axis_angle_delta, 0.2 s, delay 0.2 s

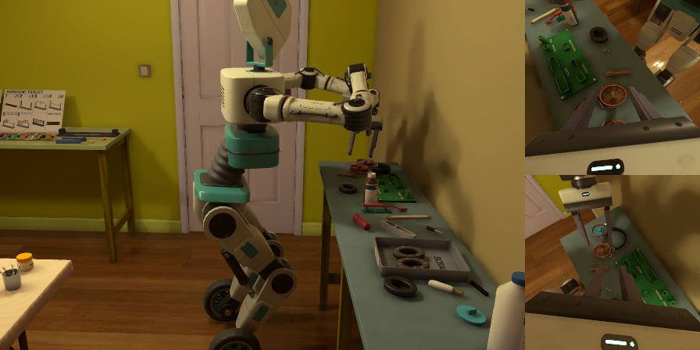R 468 -53 204, 29 36 -89, 64 -76 -11, 32. L 508 76 81, -32 -47 -82, -83 56 0, 76. Base. Camera -210 -1842 608, 15 94 -30, 99 -16 1

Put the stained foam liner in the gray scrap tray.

right position: 1.2 7.5 -4.9; rotation: 0.07 -0.53 0.85 14.4
base: 0.0 0.0 0.0
